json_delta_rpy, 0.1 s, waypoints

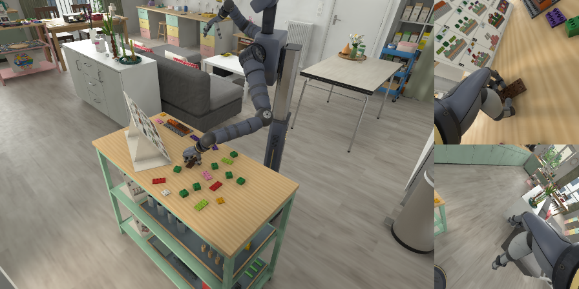R 460 -167 464, 0 0 -100, 100 0 0, 96, tips 15 -12 123, 21 106 124, 4 106 125, -13 107 122, -28 104 102. L 227 624 -2, 0 0 -100, -100 8 0, 16, tips 17 -25 107, 17 -67 108, 6 -44 66, -10 -40 60, -21 -40 54. Base. Camera -294 1599 893, 30 -76 -57, -92 -38 3

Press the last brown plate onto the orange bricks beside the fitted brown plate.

{"right": {"position": {"x": 0.0, "y": -0.2, "z": 0.0}}, "left": {"position": {"x": 0.1, "y": 0.1, "z": 4.8}, "grip": 0.01, "thumb": {"thumb_x": 0.0, "thumb_y": -8.0, "thumb_z": -3.0}, "index": {"index_x": 1.2, "index_y": 9.1, "index_z": -4.0}, "middle": {"middle_x": 0.0, "middle_y": -1.0, "middle_z": -2.0}, "ring": {"ring_x": 0.0, "ring_y": -1.0, "ring_z": -2.0}, "little": {"little_x": 0.0, "little_y": -1.0, "little_z": -2.0}}}
